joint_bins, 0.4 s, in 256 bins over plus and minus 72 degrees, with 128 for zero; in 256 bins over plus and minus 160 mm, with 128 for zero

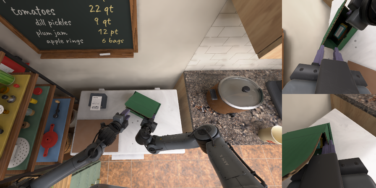R joints 43 9 -128 81 59 -91 86, 385 -59 981, 72 -28 -64, -38 -92 -2, 2. L joints -19 35 -43 125 21 -43 -57, 358 109 1098, 70 -27 -66, -70 -7 -71, 33. Torso joints 722. Base. Camera 215 7 1829, 36 4 -93, 12 -99 0

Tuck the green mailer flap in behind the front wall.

128 128 128 128 128 128 128 0 139 120 116 124 140 120 91 65 128 128 128 128
